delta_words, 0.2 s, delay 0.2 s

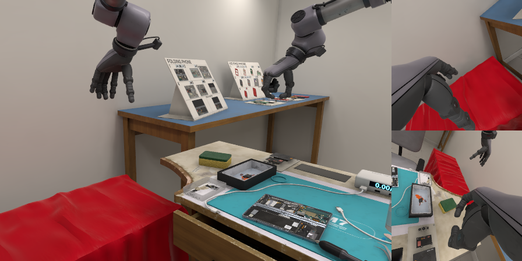R 258 103 881, 0 100 0, -99 0 -15, 9, tips 16 29 108, 22 62 109, 5 43 74, -11 40 66, -27 38 59. L -221 93 806, 0 100 0, 74 0 -67, 96, tips 15 12 123, 26 -105 124, 5 -106 125, -16 -106 122, -40 -102 103. Base. Camera 1077, 0 23 97, 100 -2 0

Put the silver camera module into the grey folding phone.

R left 7 down 30 near 17 ccw 17 open 1t500500500i500501500m500501500r500500500l500500500 L right 0
